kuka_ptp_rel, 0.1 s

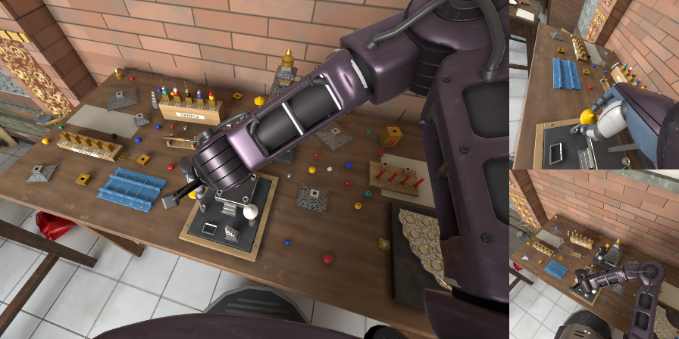R joints 109 4 -114 125 51 -52 105, 334 154 915, -13 11 -99, 77 64 -3, 15, tips 14 20 105, 13 58 105, 6 37 54, -8 35 48, -18 35 44. Torso joints 613. Base. Head 7 56. Camera 122 8 1323, 56 6 -83, 11 -99 0

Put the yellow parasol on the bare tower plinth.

PTP_REL {A1 -0.33, A2 -0.12, A3 -0.11, A4 -0.04, A5 -0.38, A6 -0.16, A7 0.17}
GRIP(0.5)
